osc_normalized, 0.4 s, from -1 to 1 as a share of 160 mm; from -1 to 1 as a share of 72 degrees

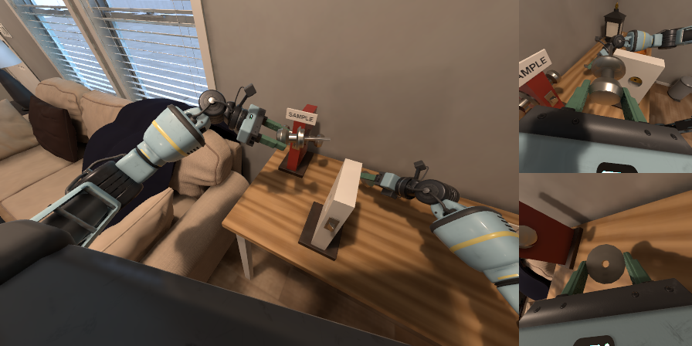R 686 -280 84, 68 47 -56, 19 -85 -49, 63. L 570 55 291, 8 -93 -37, -99 -2 -15, 54. Base. Camera 146 19 576, 68 17 -71, 24 -97 0

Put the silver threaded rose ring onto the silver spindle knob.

[-0.295, 0.077, 0.094, 0.198, -0.089, 0.046, 0.04, -0.109, 0.000, -0.187, 0.034, 0.048, -0.059, 0.20, 0.000, 0.000, 0.000]
